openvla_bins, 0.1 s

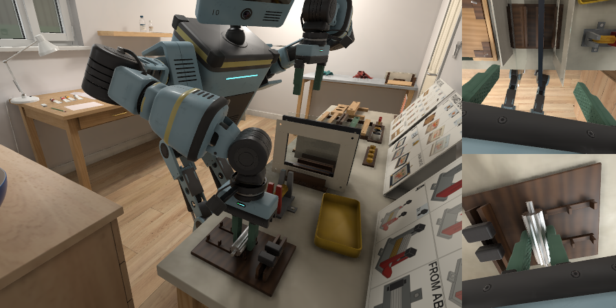R 28 183 541, -3 91 42, -86 -24 46, 23. L 231 -198 768, -3 91 42, -69 28 -66, 110. Base. Camera 421, 3 -91 -42

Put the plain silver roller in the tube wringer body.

129 116 124 128 128 128 0 128 128 128 128 128 128 255 128 128 128
